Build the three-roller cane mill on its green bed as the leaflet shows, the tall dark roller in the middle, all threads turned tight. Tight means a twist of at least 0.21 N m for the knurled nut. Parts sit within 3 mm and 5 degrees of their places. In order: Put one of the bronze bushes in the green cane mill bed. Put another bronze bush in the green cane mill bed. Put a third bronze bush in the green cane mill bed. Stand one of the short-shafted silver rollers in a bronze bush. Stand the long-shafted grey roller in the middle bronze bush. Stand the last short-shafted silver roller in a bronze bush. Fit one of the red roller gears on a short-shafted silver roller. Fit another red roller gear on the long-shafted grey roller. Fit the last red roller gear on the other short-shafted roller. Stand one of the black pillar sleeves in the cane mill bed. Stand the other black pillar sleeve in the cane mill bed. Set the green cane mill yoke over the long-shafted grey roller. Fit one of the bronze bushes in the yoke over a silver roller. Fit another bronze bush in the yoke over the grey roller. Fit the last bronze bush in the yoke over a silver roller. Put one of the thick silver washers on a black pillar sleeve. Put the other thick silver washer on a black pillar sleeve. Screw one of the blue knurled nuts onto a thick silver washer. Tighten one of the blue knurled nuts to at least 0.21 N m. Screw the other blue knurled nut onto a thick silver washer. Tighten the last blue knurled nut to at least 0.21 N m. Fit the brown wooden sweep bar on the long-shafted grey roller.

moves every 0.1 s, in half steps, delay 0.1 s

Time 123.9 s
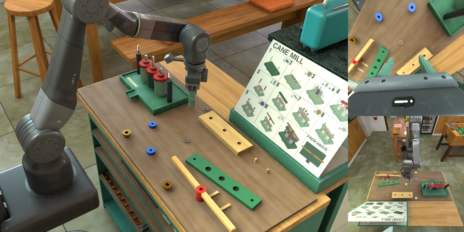C539 R517708529500600501519499598070e441603502

R538528404498530500500
R539530406500530500500
R537534406500528500500
R537536408498528500500
R537540410498530498500
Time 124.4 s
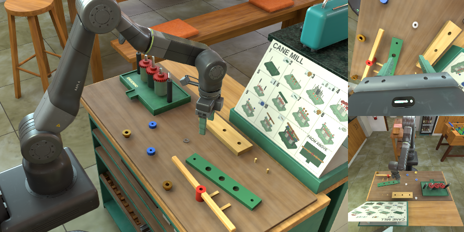C539 R527717504499600500545500589070e451607495

R537544412498530498500
R534548413500530500500
R531552423500528500500
R526556435498524498500
R517554456498520498500
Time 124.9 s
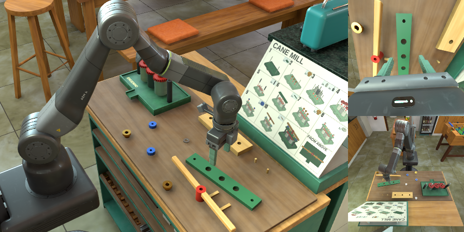C539 R537731482500600500567500575070e464615487

R507546477500516500500
R501526490
R498506498
hold
hold
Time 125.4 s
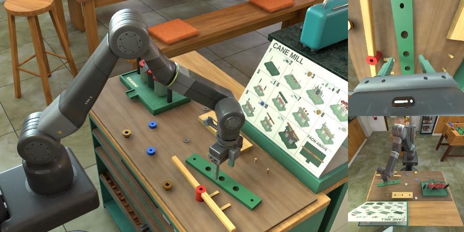C539 R538737479500600500572500570070e468618486

hold
hold
R498498504
hold
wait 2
R498530500
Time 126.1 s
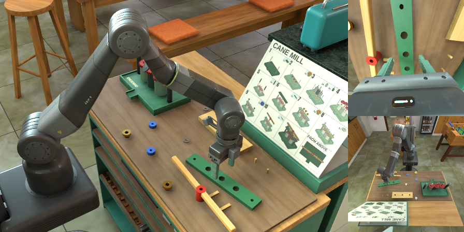C539 R538737479500600500572500570070e468618486

R498558500
R498560500
R496538502
R496518502
hold
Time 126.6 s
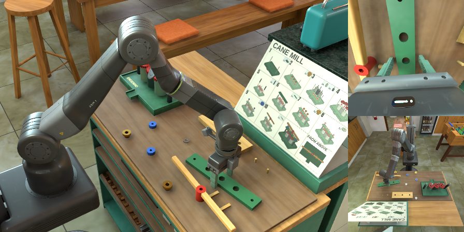C539 R538749479500600500572500570070e474623487

hold
R498498500500500498460
R498498500500500500460
R498498500500500500460
hold
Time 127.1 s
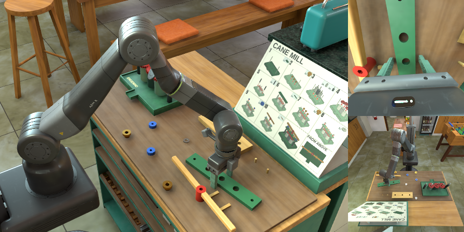C539 R538749479500600500572500570070e474624487

hold
R498498502500500500460
R498498502500500500490
R498498502500500500490
R498498502500500500490
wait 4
R498474502
R496450503
R490422515500502498500
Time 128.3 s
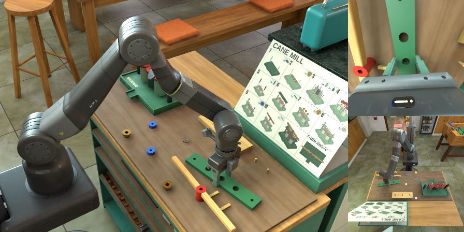C539 R538747479500600500572500570050e472622487

R482402532
R471402555498504500500
R463416572
R458432584500504500500
R459436588
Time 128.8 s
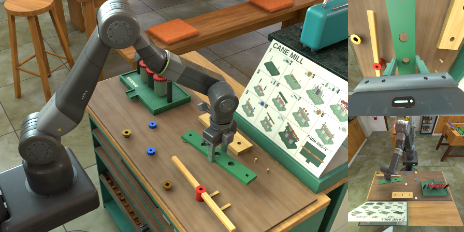C539 R532727492500600499574501567050e457610492

R455442591500502498500
R453446593500502500500
R453452593502504500500
R455454593502504500500
R454456595
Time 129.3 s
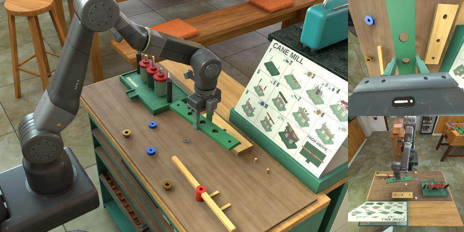C539 R520714517500600500576500564050e443604500

R454458597500502500500
R454462597500504498500
R452464597
R452464597502502500500
R452466597502502500500
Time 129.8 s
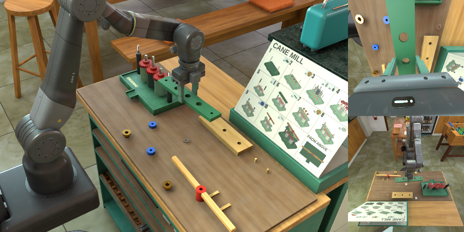C539 R508706543500600499578500562050e434602507

R454468597502504500500
R452472599500504500500
R452474599
R452476599502502500500
R452476599502504500500
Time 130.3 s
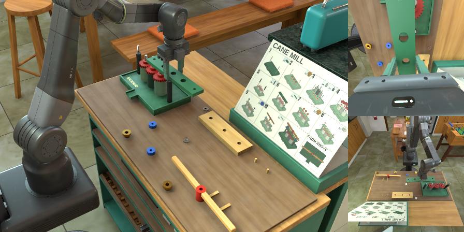C539 R495701569500600499581500559050e429604517

R452480599
R452484599502502500500
R454488597502502500500
R455496591
R458506584
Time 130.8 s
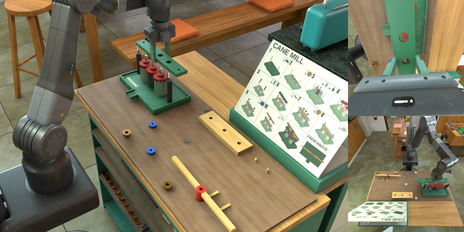C539 R482698596500600499583500556050e426610530

R468516563502502500500
R481520538502504500500
R492512515
hold
hold
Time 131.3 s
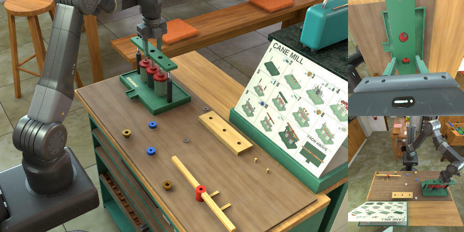C539 R476704609500600500584500555050e426614537

hold
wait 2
R501490494
R503490492
hold
hold
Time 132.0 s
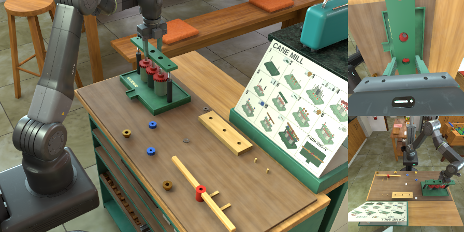C539 R477704608500600500584500555050e426614537

hold
R498496498
R498504498
R498508496
R498506496
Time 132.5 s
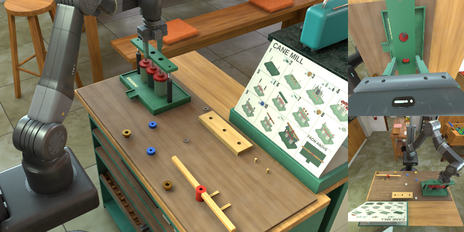C539 R477707608500600500584500555050e426615537

R498506496
R498508498
R498516498
R498520496
R500516496
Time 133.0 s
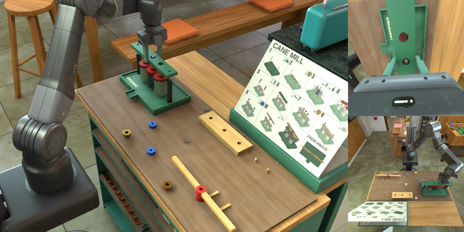C539 R477713608500600500584500555050e427616539

R500504496
R500494496
R500490496
R498492498
R494492499
R496494498
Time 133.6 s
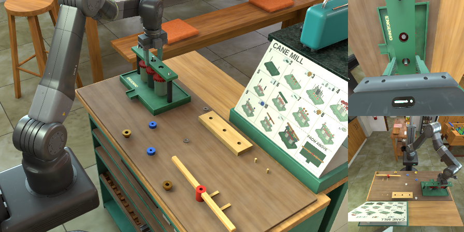C539 R477715608500600500584500555050e427617540

R500494496
R502498496
R500502496
R498502496
R498500498
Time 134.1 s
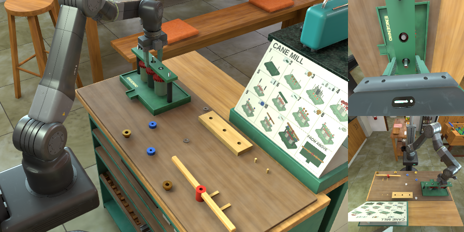C539 R477717608500600500584500555050e428617540

R498496498
hold
hold
R500500496500500500513
hold
hold
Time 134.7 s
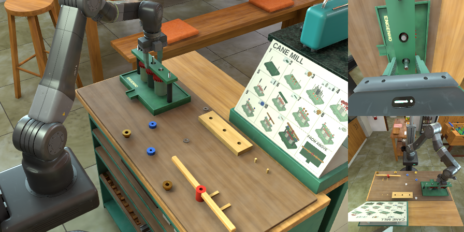C539 R477718608500600500584500555050e428618541

hold
R498500498
hold
hold
hold
R498476496500496500500
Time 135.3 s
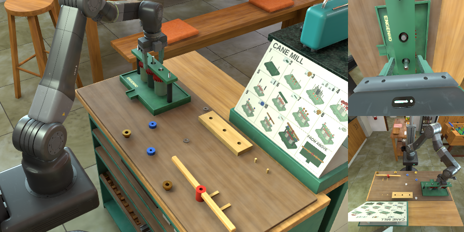C539 R477718608500600500584500555063e428618541

R498450496500490500500
R498422496500482500500
R497410490500476500487
R486434452500470500500
R474468412500468500500
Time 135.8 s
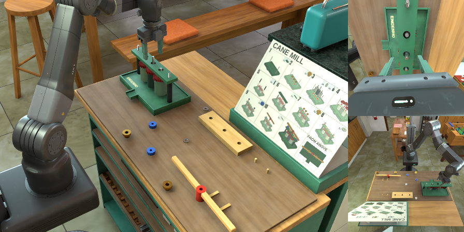C539 R476702606500600500574500567063e424611533

R468498394500468500500
R467514391500468500500
R469526392500468500500
R468530394500468500500
R468534395498468500500
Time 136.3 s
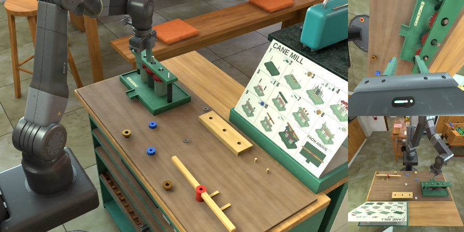C539 R468704579500600501551499586050e417600513

R468538395498468500500
R468542397500468500500
R470546400500468500500
R471554404498468500500
R473560408498468500500
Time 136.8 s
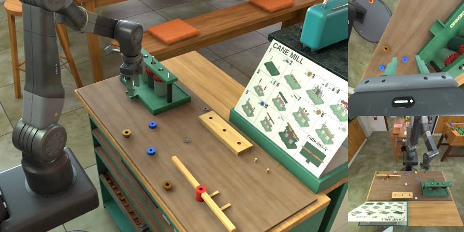C539 R460716552501600501523499597050e412595501

R473566418500470500500
R478568431500472500500
R485564454498476500500
R493552475498482500500
R497528492
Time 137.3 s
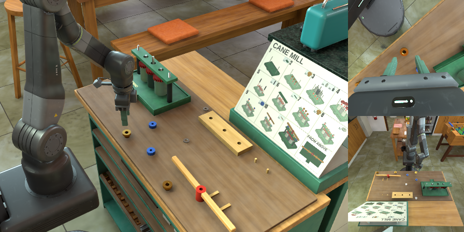C539 R454733534501600500497500600050e416597505

R498508496500498500500
hold
hold
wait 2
R500500502
R502500502
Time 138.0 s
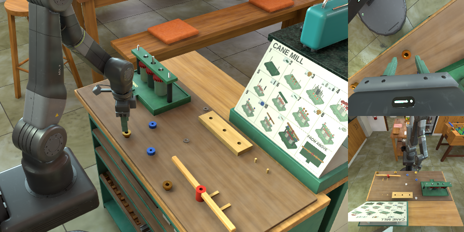C539 R454736534501600500495500600050e417597506

hold
hold
hold
R500528498
R500552498
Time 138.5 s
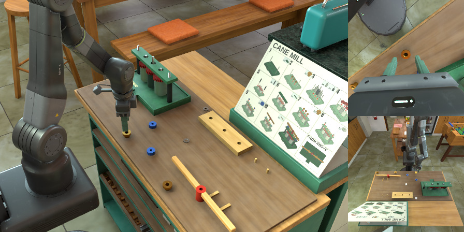C539 R454738534501600500495500600050e418598508

R502550498
R500530498
R498514498
hold
hold
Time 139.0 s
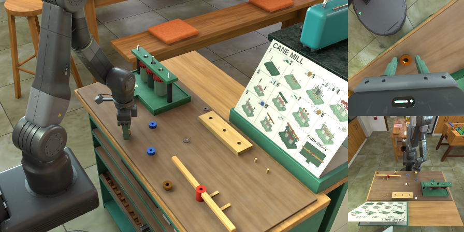C539 R454746534501600500495500600050e423602516

R500498498500500500460
R500498498500500500460
R500498500500500500460
R500500500500500500463
hold
R498500498
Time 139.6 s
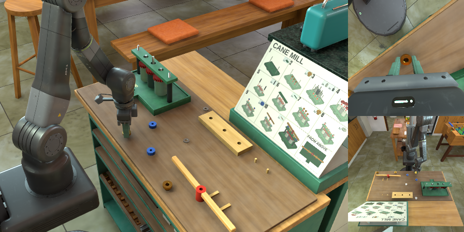C539 R454746534500600500495500600031e423602516

hold
hold
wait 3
R500478502500498500500
R499454508500494500500
R492434529502490500500
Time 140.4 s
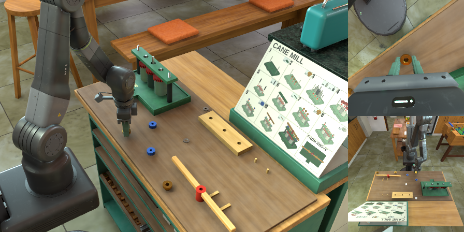C539 R454741535501600500493500600031e420600512

R490428553500488500500
R487428575500486500500
R490434587500484502500
R493440594500484502500
R496446598500484500500
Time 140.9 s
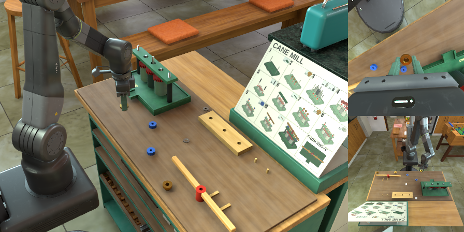C539 R452723555500600499480501598031e412596507

R500452601502482500500
R504456601502482500500
R512458602502484500500
R516460605500484500500
R522464603500484500500
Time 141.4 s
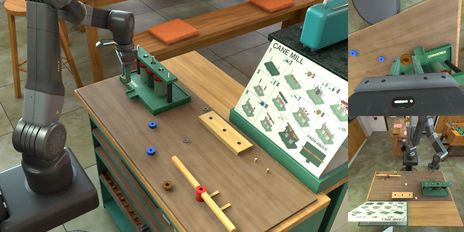C539 R454711583500600500465500594031e413601518

R526468602502484500500
R534472601502484500500
R539476599502484500500
R541482596502484500500
R542490586500486500500
